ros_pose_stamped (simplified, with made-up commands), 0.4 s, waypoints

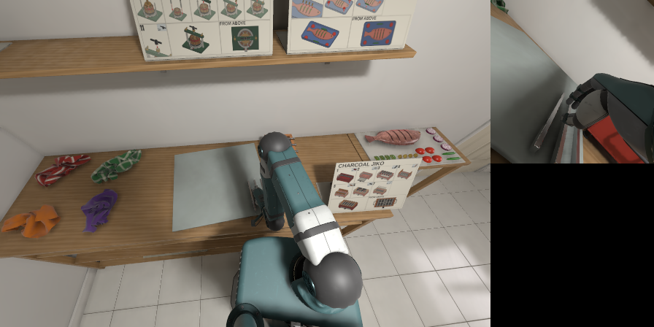R 426 175 57, 39 17 -91, 83 36 42, 21, tips 15 29 125, 21 65 126, 4 65 125. Base. Head 7 55. Camera 11 182 953, 57 7 -82, 12 -99 0
pose: {position: {x: 0.4257, y: 0.1754, z: 0.0574}, orientation: {x: 0.536, y: 0.816, z: 0.181, w: 0.118}}
gripper: {position: 0.0212}
thumb: {thumb_x: 0.0149, thumb_y: 0.0288, thumb_z: 0.1245}
index: {index_x: 0.0207, index_y: 0.0651, index_z: 0.1257}
middle: {middle_x: 0.0040, middle_y: 0.0651, middle_z: 0.1250}
base: {forward: 0.0000, left: 0.0000, turn_left: 0.000}
head: {pan: 0.120, tilt: 0.961}

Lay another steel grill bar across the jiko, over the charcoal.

pose: {position: {x: 0.4251, y: 0.1765, z: 0.0327}, orientation: {x: 0.537, y: 0.816, z: 0.179, w: 0.119}}
gripper: {position: 0.0217}
thumb: {thumb_x: 0.0150, thumb_y: 0.0286, thumb_z: 0.1245}
index: {index_x: 0.0207, index_y: 0.0654, index_z: 0.1257}
middle: {middle_x: 0.0041, middle_y: 0.0654, middle_z: 0.1250}
